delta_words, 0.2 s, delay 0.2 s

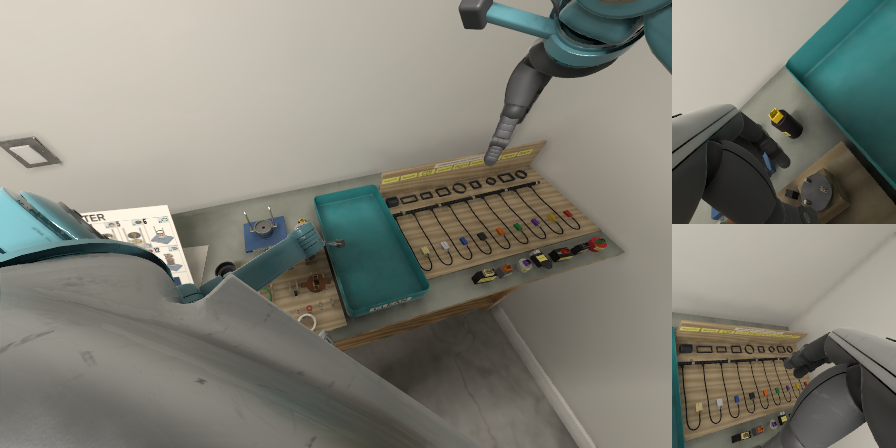R 225 203 310, 0 100 0, 55 0 84, 96, tips 15 -12 123, 21 106 124, 4 106 125. L -88 694 436, 0 100 -1, 31 0 -95, 30, tips 15 -15 125, 15 -75 125, 6 -44 74. Base. Camera 780, 0 79 61, 100 0 0

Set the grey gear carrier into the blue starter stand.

L right 1 down 5 away 2 cw 2 tipright 1 open 1t500500499i500497500m500500500 B500500500
